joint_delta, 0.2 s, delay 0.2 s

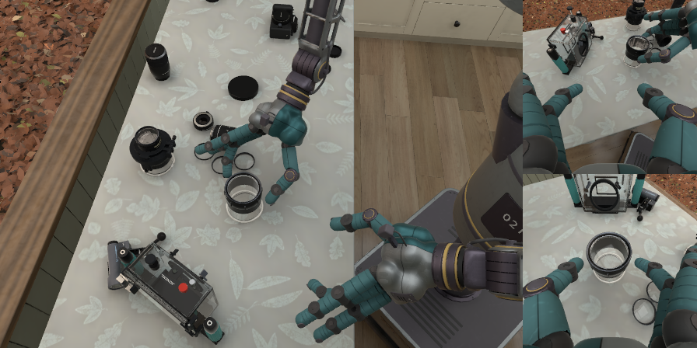R joints 77 45 18 119 99 32 -97, 551 -533 843, 76 22 -61, 28 -96 0, 116, tips 0 -75 232, 37 160 211, 0 69 235, -37 162 208. L joints -9 56 7 132 154 41 -119, 560 -226 944, 39 -71 -59, -87 -49 0, 125, tips 0 78 232, 37 -164 207, 0 -75 235, -37 -164 207. Torso joints 164. Camera 877 -60 1803, -32 -42 -85, -79 62 -1

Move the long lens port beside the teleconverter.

R479524500485545494466490t500507500i500504496m500493500r500502498 L501500500500499500500501t500501500i500500500m500499500r500500500
